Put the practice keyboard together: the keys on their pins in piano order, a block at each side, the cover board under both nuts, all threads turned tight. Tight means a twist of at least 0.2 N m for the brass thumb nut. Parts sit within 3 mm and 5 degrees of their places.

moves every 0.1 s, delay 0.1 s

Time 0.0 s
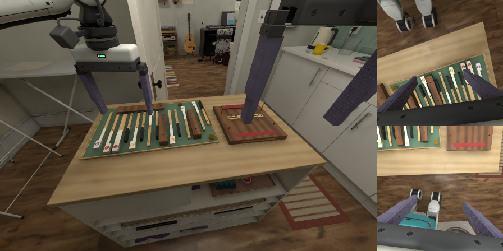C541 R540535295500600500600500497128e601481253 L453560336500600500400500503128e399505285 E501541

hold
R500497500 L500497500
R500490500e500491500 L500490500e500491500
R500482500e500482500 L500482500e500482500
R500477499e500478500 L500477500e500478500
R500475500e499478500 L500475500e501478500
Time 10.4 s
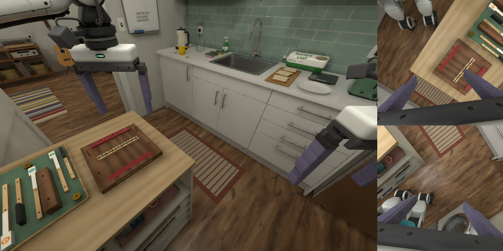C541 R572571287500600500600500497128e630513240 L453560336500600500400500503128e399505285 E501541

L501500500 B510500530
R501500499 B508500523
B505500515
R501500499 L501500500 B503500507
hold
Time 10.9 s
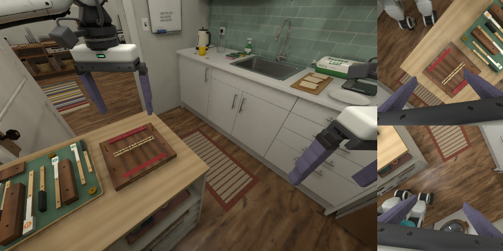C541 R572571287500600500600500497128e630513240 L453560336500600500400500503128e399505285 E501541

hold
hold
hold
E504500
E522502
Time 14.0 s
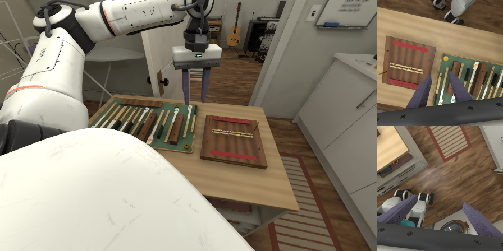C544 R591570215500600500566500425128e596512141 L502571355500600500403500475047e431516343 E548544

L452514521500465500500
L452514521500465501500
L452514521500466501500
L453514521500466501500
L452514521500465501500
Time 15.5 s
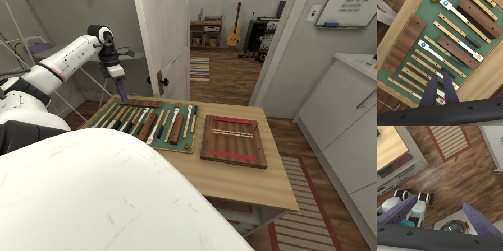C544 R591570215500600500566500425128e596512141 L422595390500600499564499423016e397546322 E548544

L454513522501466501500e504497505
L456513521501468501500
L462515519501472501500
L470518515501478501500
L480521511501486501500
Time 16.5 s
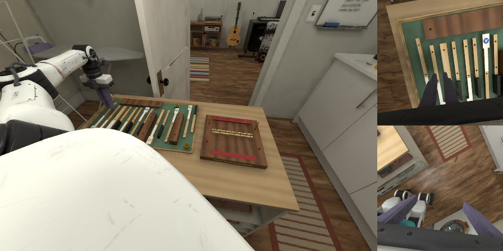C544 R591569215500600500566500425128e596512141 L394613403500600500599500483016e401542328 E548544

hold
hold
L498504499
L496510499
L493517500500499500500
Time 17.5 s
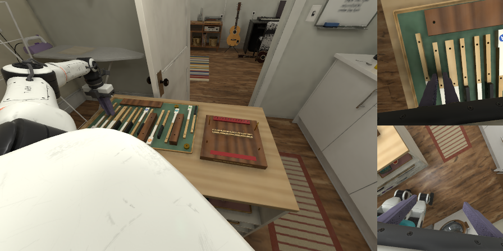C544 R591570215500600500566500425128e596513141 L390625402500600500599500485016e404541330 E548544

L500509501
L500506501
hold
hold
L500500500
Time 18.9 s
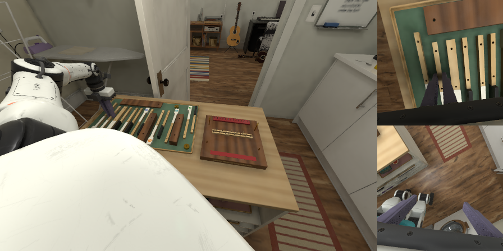C544 R591570215500600500566500425128e596512141 L390629403500600500599500485011e406539332 E548544

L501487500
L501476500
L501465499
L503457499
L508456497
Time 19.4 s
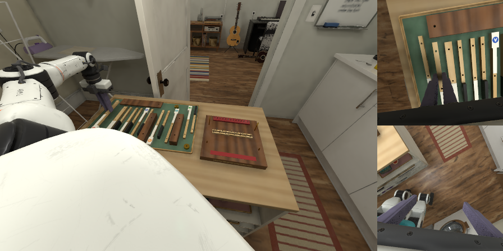C544 R591570215500600500566500425128e596512141 L391616403500600501599500485011e402541328 E548544

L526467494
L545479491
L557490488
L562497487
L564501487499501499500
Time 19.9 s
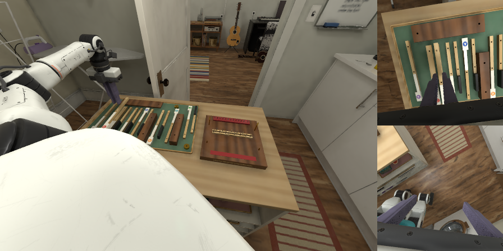C544 R591570215500600500566500425128e596512141 L411603398499600501599501485007e398543324 E548544

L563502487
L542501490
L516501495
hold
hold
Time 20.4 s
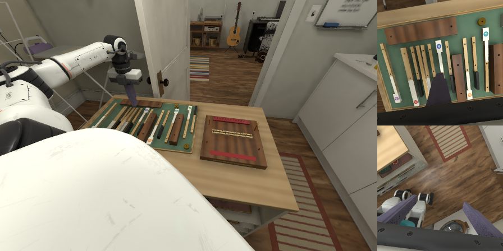C544 R591570215500600500566500425128e596512141 L432603394499600501599501484000e399541326 E548544

hold
L496503501499500500523
L491507501499499500500
L485512502497499500500
L480517503496498501500
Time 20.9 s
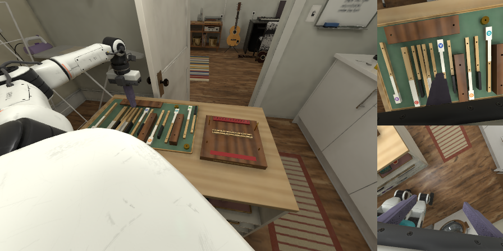C544 R591570215500600500566500425128e596512141 L429605394500600499599500485000e399541326 E548544

L477520504496498501500
L476521504496498500500
L478518504496498500500
L482514503497499501500
L489509502498499501500
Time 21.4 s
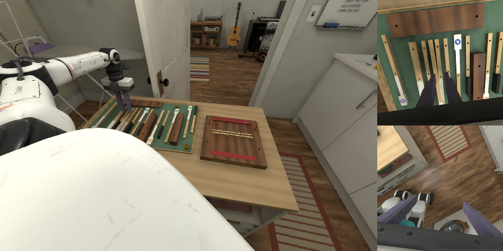C544 R591570215500600500566500425128e596513141 L416616397499599490599500488023e403539330 E548544

L494505501
L497502501
hold
hold
hold
L500504500
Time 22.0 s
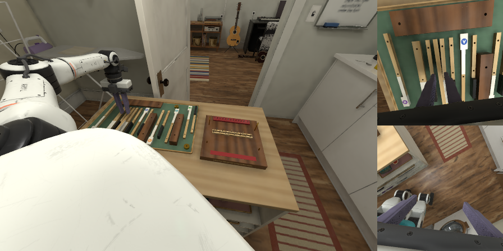C544 R591570215500600500566500425128e596512141 L415617397499599489599500489023e404538331 E548544

L500508499
L500512498
L500514498
L500512498
L500509499
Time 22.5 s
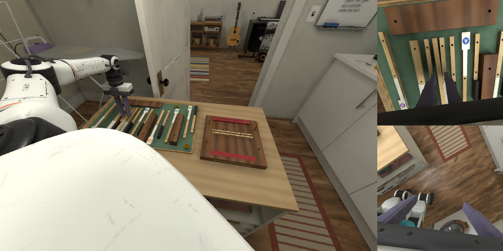C544 R591570215500600500566500425128e596512141 L414623396498599489599500489023e405539331 E548544

L500507500
L500505500
L500502500
hold
L500500500
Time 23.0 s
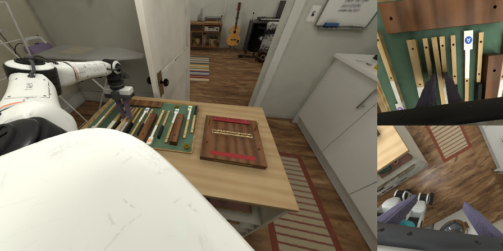C544 R591570215500600500566500425128e596512141 L414626396499599489599500489023e405539331 E548544

hold
R500500500500500500460 L500500500500500500477
R500500500500500500460
R500500500500500500460
hold
R500500500500500500460
R500500500500500500460
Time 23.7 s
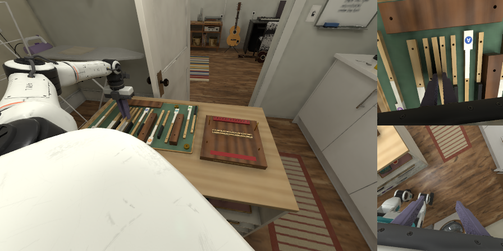C544 R591570215500600500566500425077e596512141 L414626396499599489599500489012e405539331 E548544

R500500500500500500473
hold
R500500501 L500499500
R498501505500502503500 L500494500
R497503510500504506500 L500487500
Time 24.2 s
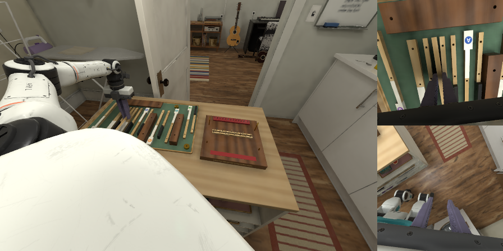C544 R591570215499600500566500425040e596512141 L414625396498599489599500489012e405539331 E548544

R496504513500506508500 L500475500
R495503515501507509500 L500464500
R495503516501507510500 L501457499
R494504518501507510500 L505456497499499500500
R494504519501508511500 L521464490500496500500
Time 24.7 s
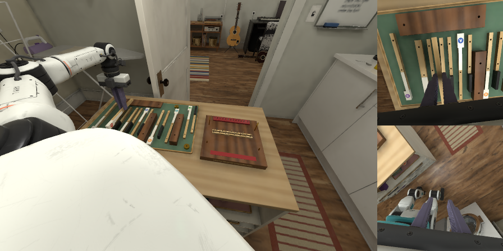C544 R588572223483598501555511417040e599510147 L415607396499599490599500489012e402539329 E548544

R494504520501508511500 L539473482500493500500
R494504521501509512500e505498513 L551482476500491500500
R494504522501509513500e505499513 L557490474500490500500
R493504524502509513500e506502513 L559493473500490499500
R493505525502510514500 L560493473500489499500
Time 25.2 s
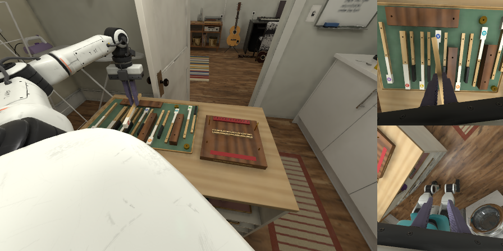C544 R585574235461592507537523410040e602509155 L439596385499600492600501504012e400540327 E548544

R493504525501511514500 L560493473501489499500
R493504525501511514500 L560493472501489499500
R493504526502510515500 L559493472500489499500
R494503527502510515500 L559493473500490500500
R494503528501511515500 L560493473500490500500
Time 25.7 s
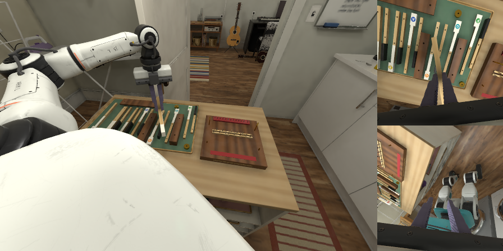C544 R581577250440577519511532406040e606514163 L471592370501600495597500525012e406536332 E548544

R494503527501511515500e505510513 L559493472500489500500e532482520
R494504527501511515500e505511512 L558493473501489499500e536479518
R494503527501512515500e505514510 L558492474501490499500
R494503528502511515500e505517510 L558494472500490500500
R495503528502511515500e504516510 L558493473501489500500
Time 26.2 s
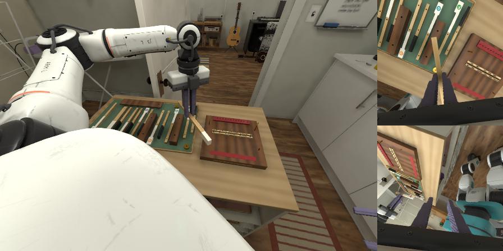C544 R578578265426557534481532407040e610520171 L503588355501600497590500544012e426526343 E548544

R496503527501511515500 L558492473501489500500
R496502526501511514500 L557492474501490500500
R496502526501511514500 L553493476501491500500
R496502525501510514500 L547494478501491500500
R497503525501510513500 L537495483500493499500
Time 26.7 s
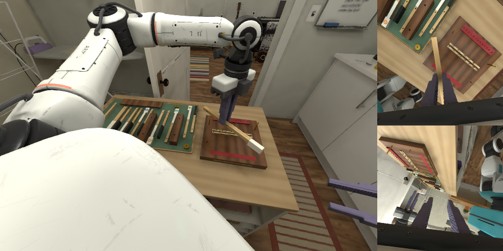C544 R575580281421533552453523415040e612532178 L536583339500600500578501562012e461516346 E548544

R497502524501510513500 L527497488500495499500
R497502523501509513500 L517498492
R498502522501509512500 L509498496500499500500
R498502520501509511500 L504499499
R498502519501508510500e499513507
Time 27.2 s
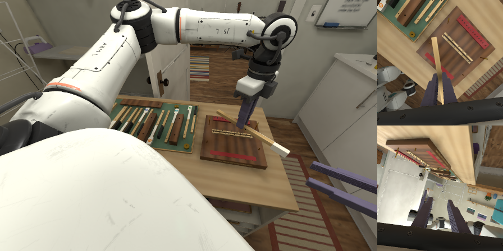C544 R574581293425515565437512424040e612540181 L544582336500600500575500566012e470515345 E548544

R499502518501507510500
R499502516501507509500
R499502514501507508500
R498501513501505507500
R494500513500503504500
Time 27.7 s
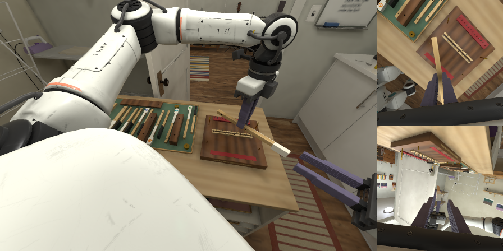C544 R573582303433500574426501433040e611550185 L545582336500600500575500566012e470515345 E548544

R490500514 L500500500
R486500516
R485500517
R485500516
R487500514
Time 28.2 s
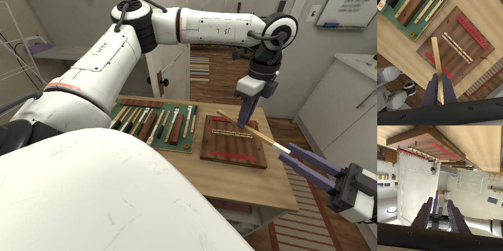C544 R567582310434500575425500434040e610552190 L545582335500600500575500566012e470515345 E548544

R493500508
hold
hold
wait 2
R500500500500500500460
hold
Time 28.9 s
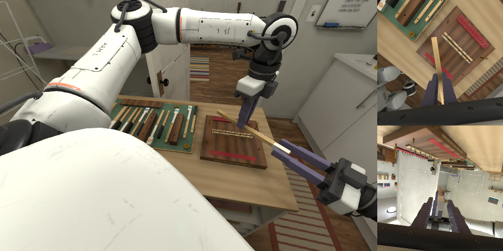C544 R564582313434500575425500434040e609553193 L545582335500600499575500566012e470515345 E548544

hold
hold
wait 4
L500500500500500500518
hold
hold
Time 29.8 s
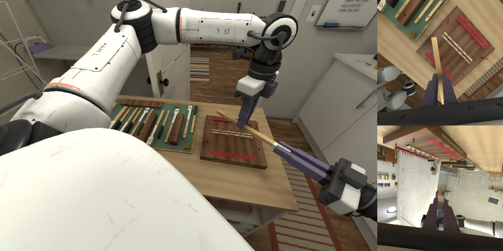C544 R564582313434500575425500434013e609553193 L545582335500600500575500566012e470515345 E548544

hold
hold
hold
R500499500502500498500
R500499500506500494500e500500501
R500500500512500487500
